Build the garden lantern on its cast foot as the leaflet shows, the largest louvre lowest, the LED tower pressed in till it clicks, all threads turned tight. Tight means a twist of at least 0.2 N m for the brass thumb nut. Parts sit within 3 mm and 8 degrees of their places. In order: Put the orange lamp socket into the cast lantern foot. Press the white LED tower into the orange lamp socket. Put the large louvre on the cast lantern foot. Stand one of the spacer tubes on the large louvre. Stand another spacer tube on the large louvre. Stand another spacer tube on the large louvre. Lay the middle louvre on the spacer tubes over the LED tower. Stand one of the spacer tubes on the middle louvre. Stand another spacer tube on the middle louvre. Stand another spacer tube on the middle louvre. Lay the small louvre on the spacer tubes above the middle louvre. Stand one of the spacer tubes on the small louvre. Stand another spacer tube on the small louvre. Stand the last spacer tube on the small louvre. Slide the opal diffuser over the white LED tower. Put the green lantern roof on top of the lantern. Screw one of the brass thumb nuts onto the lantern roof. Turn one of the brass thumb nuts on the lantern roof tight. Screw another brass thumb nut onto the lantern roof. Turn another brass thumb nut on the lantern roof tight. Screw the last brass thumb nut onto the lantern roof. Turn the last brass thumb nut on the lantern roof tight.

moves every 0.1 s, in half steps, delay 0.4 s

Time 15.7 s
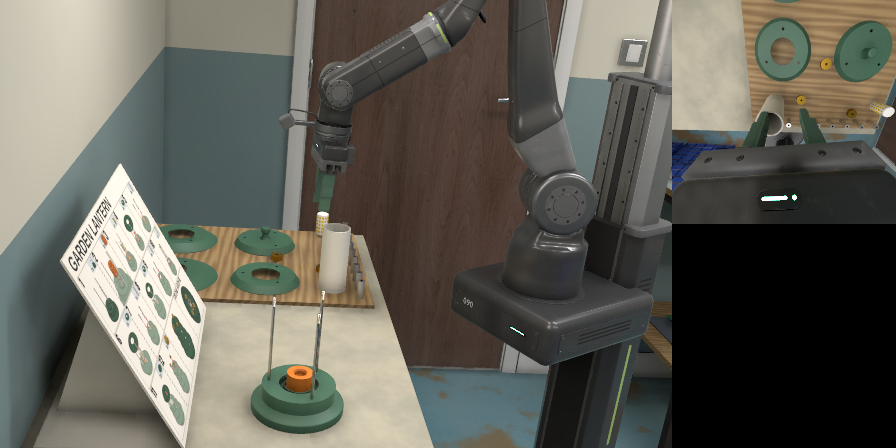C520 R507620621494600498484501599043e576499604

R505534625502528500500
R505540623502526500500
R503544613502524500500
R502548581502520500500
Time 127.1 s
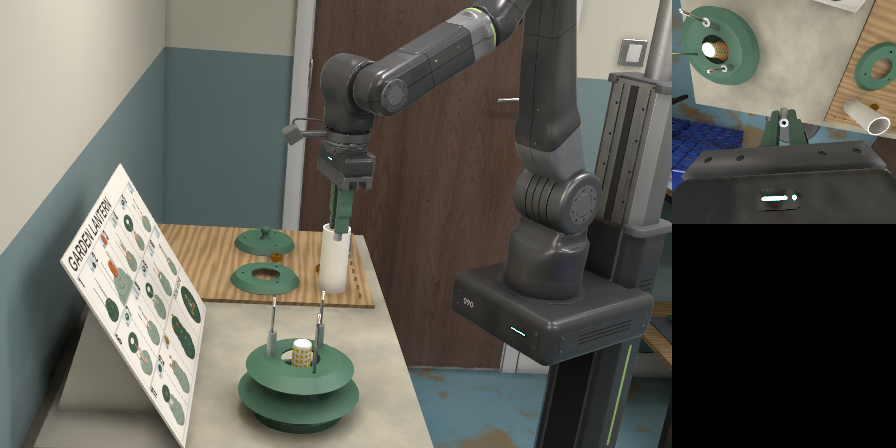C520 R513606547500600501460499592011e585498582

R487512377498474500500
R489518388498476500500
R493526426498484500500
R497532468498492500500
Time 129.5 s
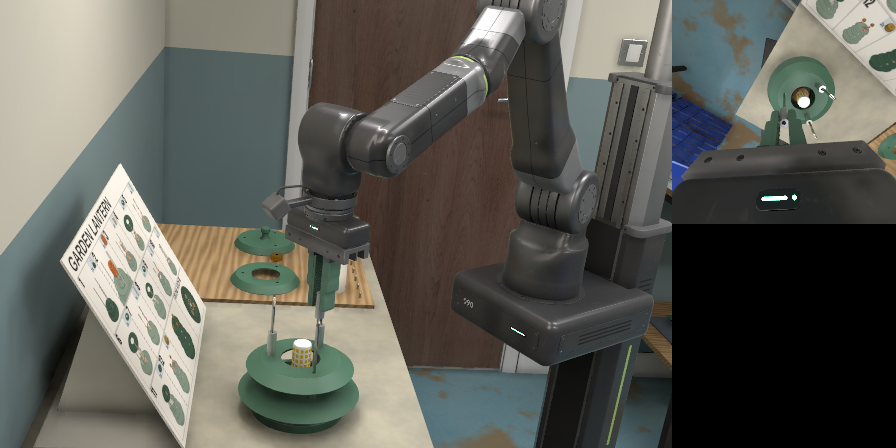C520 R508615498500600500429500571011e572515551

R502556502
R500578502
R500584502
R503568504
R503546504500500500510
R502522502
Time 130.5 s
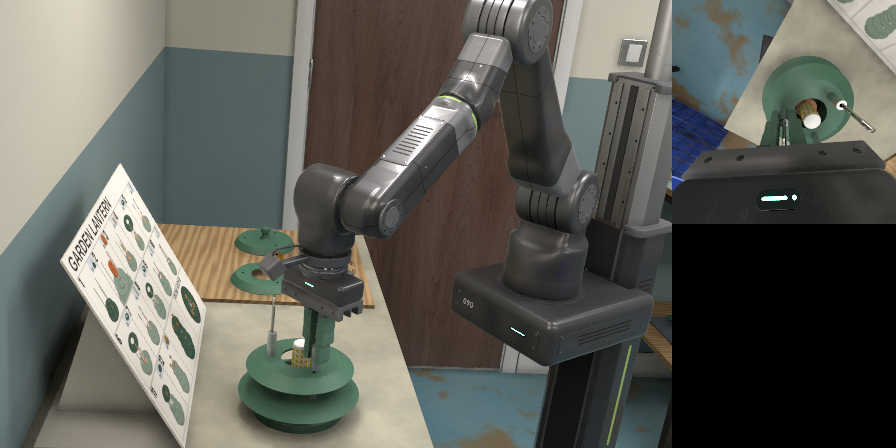C520 R508636498500600500429500571011e567522545

R500470502
R500440502
R500414502
R499404506500502500500
R495412523500512502500
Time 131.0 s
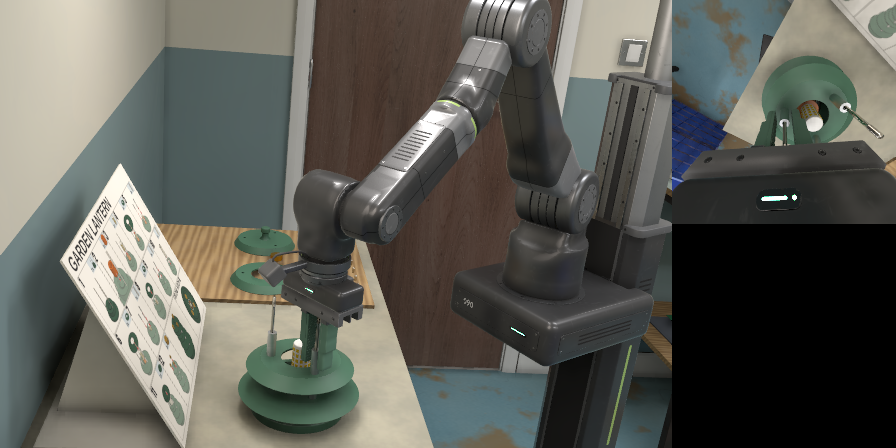C520 R508637498500600500429500571021e566523545

R491432546498524502500
R484464581498536500500
R477492611498546502500
R473514626498552502500
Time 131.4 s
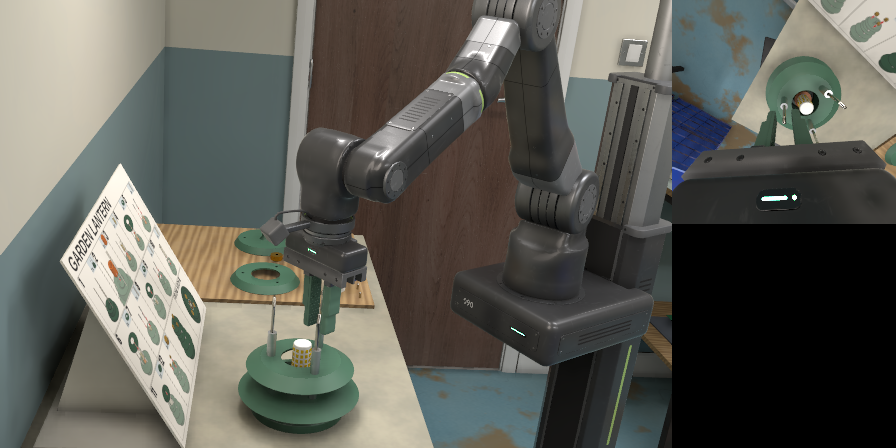C520 R508620499500600500430500571021e571516550

R473526628500552502503
R473534626500552502500
R473538624501552504504
R475542625501552504500
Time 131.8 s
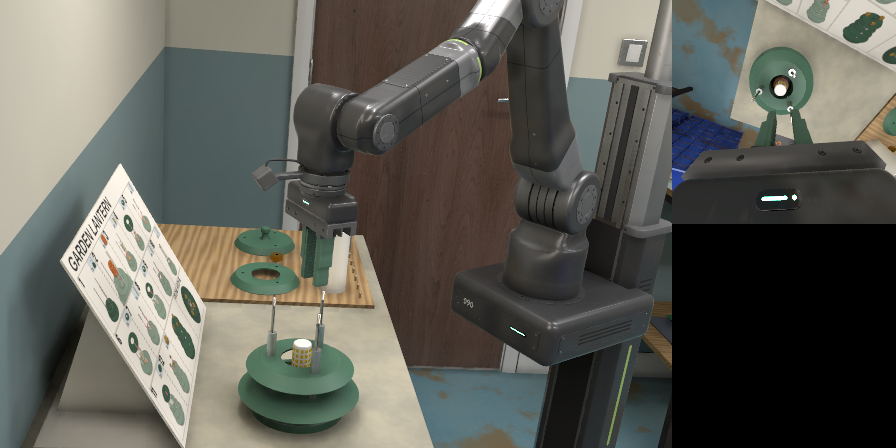C520 R504612515499600499450500587021e573509561

R475544623501552504500
R475546623503552504500
R476548621503552504500
R476548621503552504500
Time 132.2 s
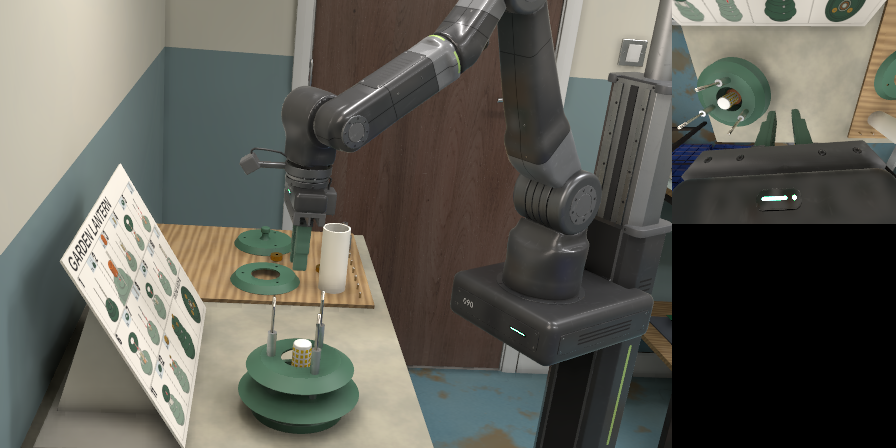C520 R498619542497600499488500599026e570506572

R474548621503550504500
R476550621503550504500
R476548621503552504500
R476548619503552504500
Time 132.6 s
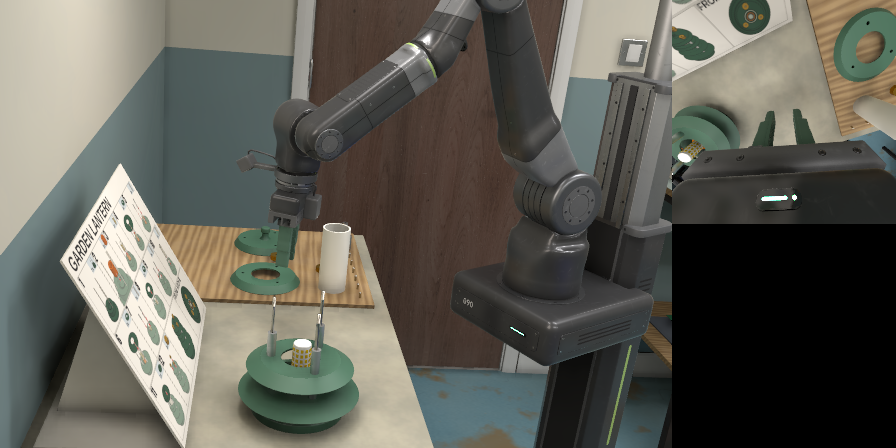C520 R492629569495600501527500596025e562508580

R477548613505548503500
R485544583505536503500
R492538550502524502500
R497522521
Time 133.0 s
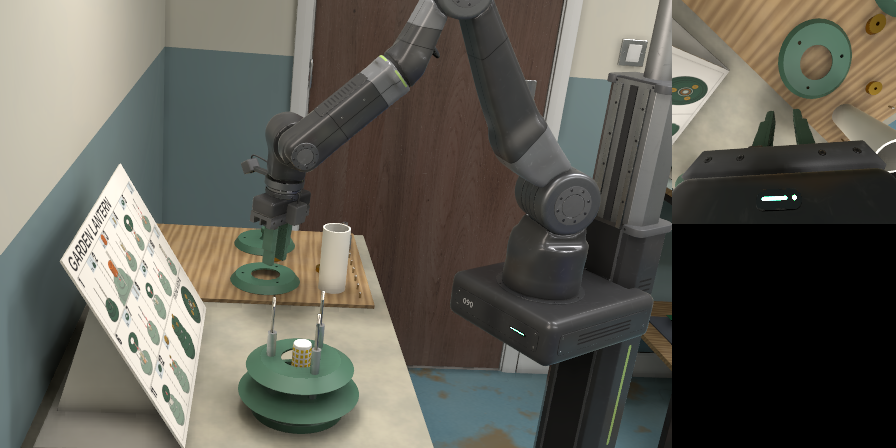C520 R487640595494600505562500579025e552512589

hold
hold
hold
hold
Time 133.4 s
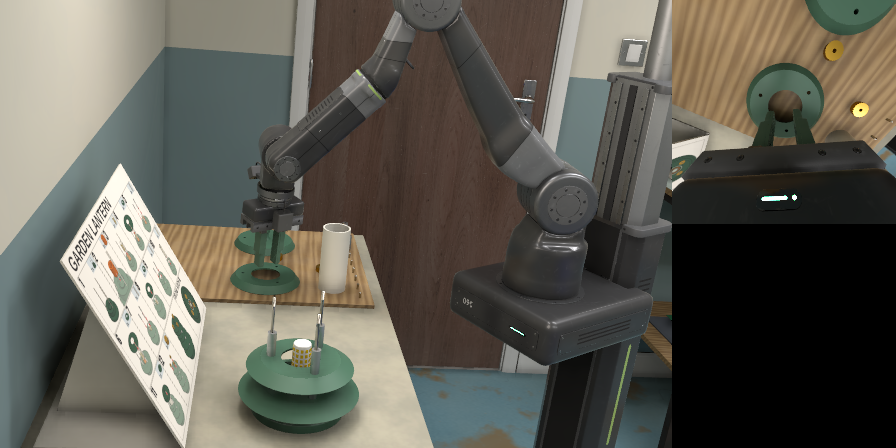C520 R483650614494600508581500558025e542519597

R502498498
R503496495
R504496497
hold
hold
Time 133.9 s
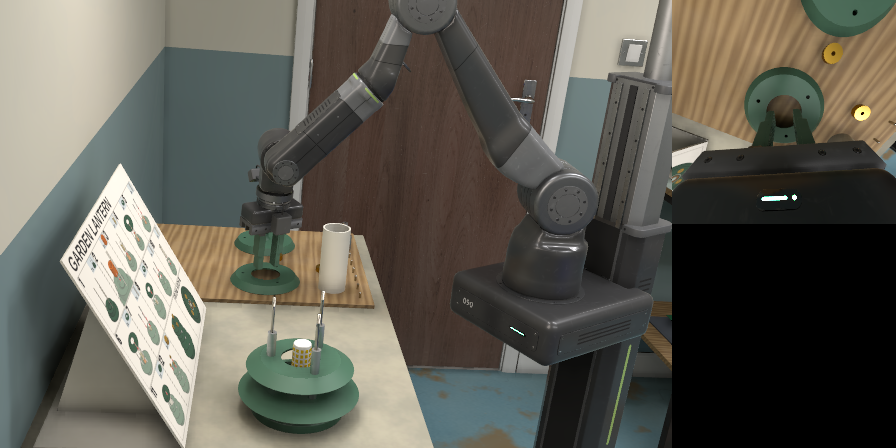C520 R482651614494599508582500558025e542520597

R502512500
R502524500
R502524500
R504518499500502500513
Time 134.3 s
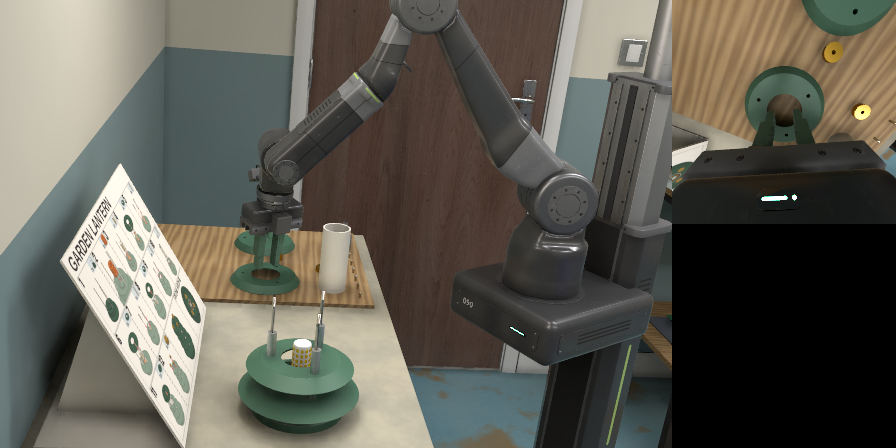C520 R483651614494599508582500558025e542520597

R504510499
hold
hold
hold
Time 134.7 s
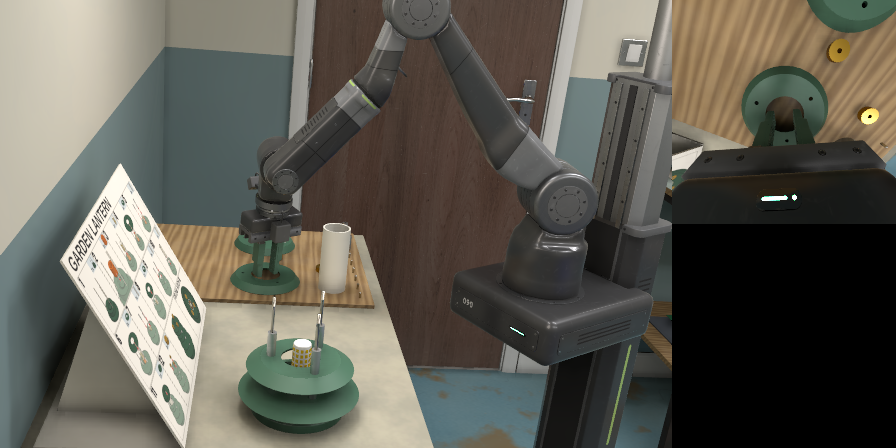C520 R482655614494599509582500558025e539522597

hold
R504476487500492502510
R508454470500482502500
R513442437500466500500
R518442410500452500500
R520440394500444500500
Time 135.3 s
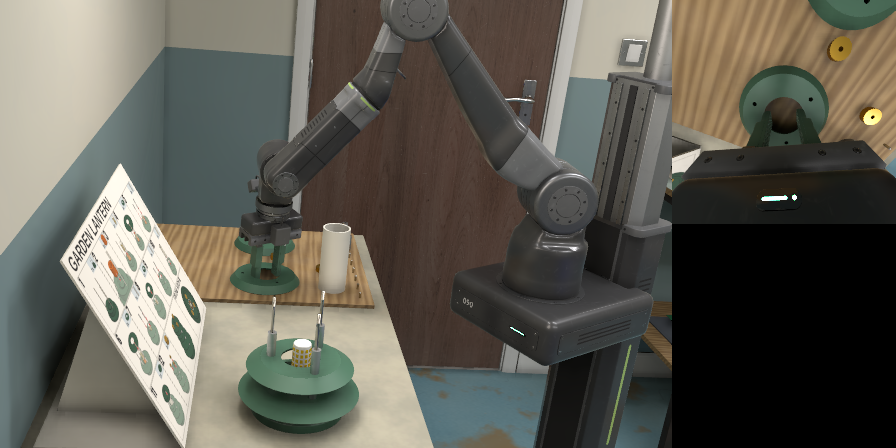C520 R483656614494599509582500557035e538523597

R524440391500442500500
R523440389500442500500
R524438391500442500500
R521438389500440498500
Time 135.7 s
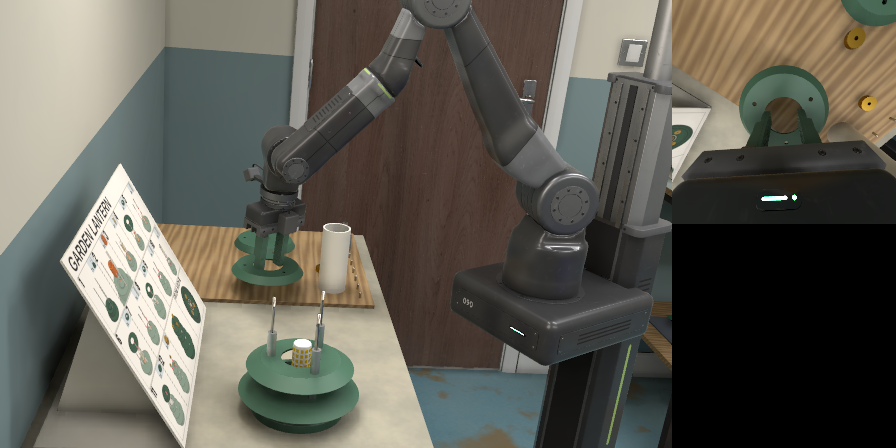C520 R485645601492599507566500575036e548515591

R521440389498440498500
R521442389498442500500
R521442389498442500500
R523442387500442500500
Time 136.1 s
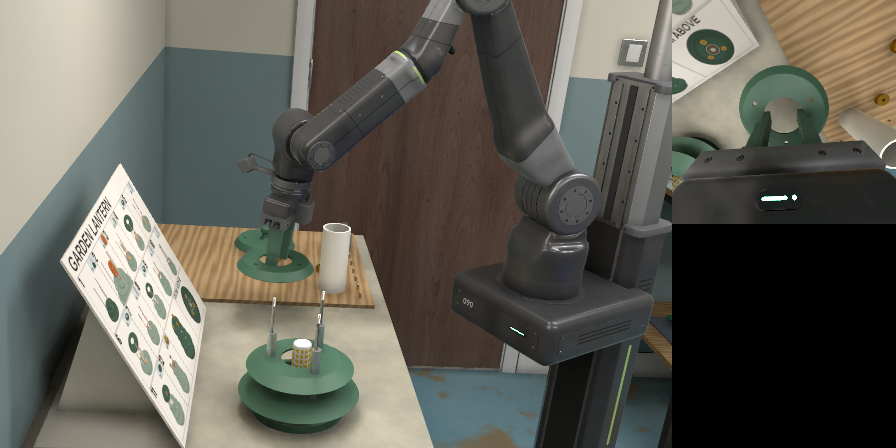C520 R489633578489599504528499596037e560508583

R523446387500442500500
R525450387498442498500
R525456385498442498500
R524468383500442500500
